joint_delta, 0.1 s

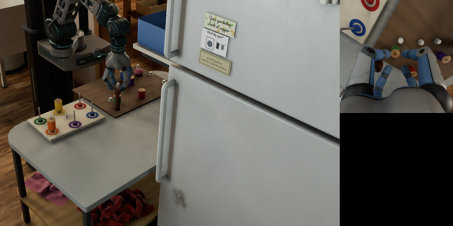R joints 48 -51 21 98 0 61 -80, 567 -100 105, 0 0 -100, 12 99 0, 46, tips 0 -33 158, 33 0 158, 0 33 157, -33 0 157. Torso joints 530. Camera 1808 -1103 988, -57 62 -54, 70 71 7

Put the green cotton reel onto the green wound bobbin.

R504497514516500468501501t500500500i500500500m500500500r500500500
